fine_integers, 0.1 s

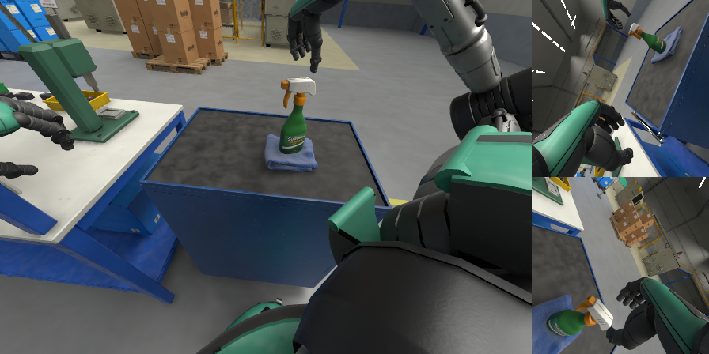R 399 -422 284, 6 -37 -93, 96 -23 15, 50, tips 15 14 125, 21 79 126, 4 79 125, -13 79 121, -27 81 110. L 477 67 192, 50 -12 -86, -31 90 -31, 41, tips 15 -19 124, 21 -74 125, 4 -75 125, -13 -75 122, -28 -77 109. Camera 99 -53 385, 51 -47 -72, -63 -77 5
39936,-42179,28403,22144,17014,-2573,4961,1535,1442,12475,2122,7904,12583,357,7902,12523,-1282,7939,12133,-2730,8136,10965,47696,6704,19197,-5318,25775,-3077,4073,1529,-1885,12439,2131,-7421,12520,417,-7496,12525,-1278,-7480,12175,-2760,-7701,10909

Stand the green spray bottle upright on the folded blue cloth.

37471,-42214,31270,22138,17011,-2595,4994,1538,1419,12474,2118,7922,12585,362,7839,12519,-1279,7958,12135,-2717,8076,10959,47689,6684,19208,-5315,25773,-3079,4092,1511,-1824,12412,2127,-7408,12517,373,-7481,12453,-1311,-7432,12193,-2747,-7697,10932
